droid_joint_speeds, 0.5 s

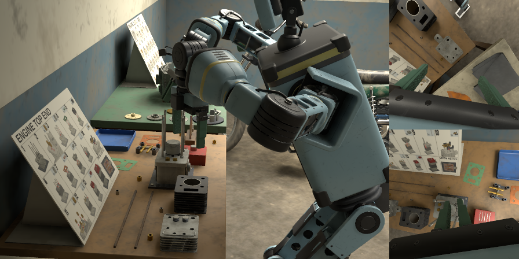R joints 145 44 -107 123 84 -67 -118, 497 -142 283, 44 16 -88, 34 -94 0, 15. L joints 135 70 -85 122 -72 105 -92, 391 332 315, 0 0 -100, -55 83 0, 110. Torso joints 411. Base. Camera 320 1592 760, 4 -95 -32, -100 -5 3

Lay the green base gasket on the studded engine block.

[-0.02, -0.01, -0.01, -0.03, 0.00, 0.01, -0.02, 0.86, -0.01, -0.02, -0.01, -0.03, -0.01, -0.01, -0.02, 0.00, 0.000, 0.050, 0.000, 0.000]
